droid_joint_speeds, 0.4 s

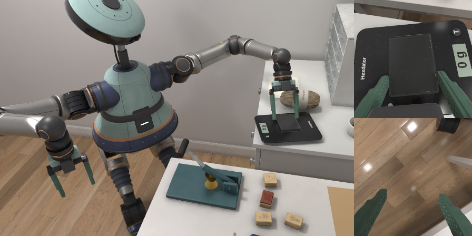R joints 136 62 -118 104 -67 98 -141, 394 -320 131, 0 0 -100, 0 100 0, 80. L joints 48 97 -40 97 111 -67 -28, 438 475 82, 49 -26 -83, -48 -88 0, 74. Torso joints 137. Camera 1118 -287 816, -74 33 -59, 47 88 -10

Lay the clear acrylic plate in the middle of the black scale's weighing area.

[0.00, 0.00, 0.00, 0.00, 0.00, 0.00, 0.00, 0.00, -0.02, -0.01, -0.03, 0.03, -0.02, 0.06, 0.02, 0.20, 0.000]
